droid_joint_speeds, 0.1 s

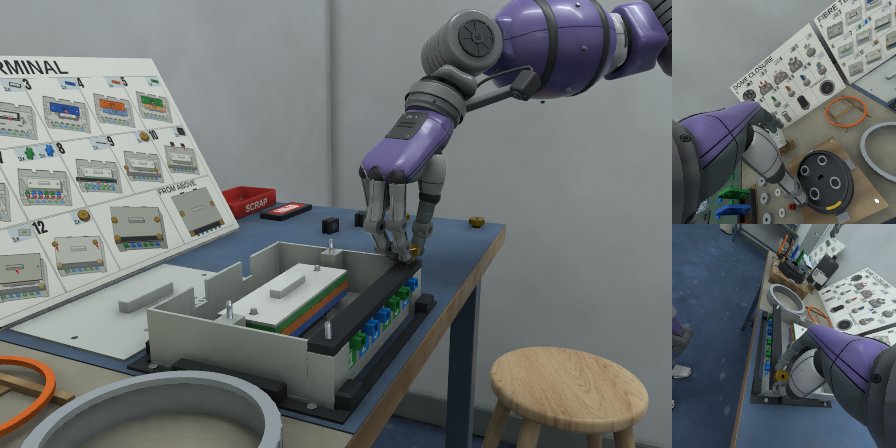R joints 25 54 -36 117 67 -56 -32, 337 -156 69, -1 -1 -100, 36 93 -1, 14, tips 15 30 125, 24 60 125, 6 59 125, -10 43 56. L joints 64 91 -57 125 62 -55 43, 411 353 255, 0 0 -100, -100 0 0, 96, tips 15 12 123, 21 -106 124, 4 -106 125, -13 -107 122. Torso joints 509. Base. Camera 156 400 245, 41 -88 -25, -91 -42 -1

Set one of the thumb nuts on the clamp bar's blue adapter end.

[-0.90, -0.61, 0.60, 0.58, -2.25, -0.48, 2.43, 1.00, 0.000, 0.000, 0.000, 0.000, 0.000, 0.000, 0.000, 0.000, 0.000, 0.000, 0.000, 0.000, -0.01, 0.01, -0.01, 0.00, 0.00, 0.02, 0.00, 0.00, 0.000, 0.000, 0.000, 0.000, 0.000, 0.000, 0.000, 0.000, 0.000, 0.000, 0.000, 0.000, 0.001, 0.000, 0.000, 0.00]
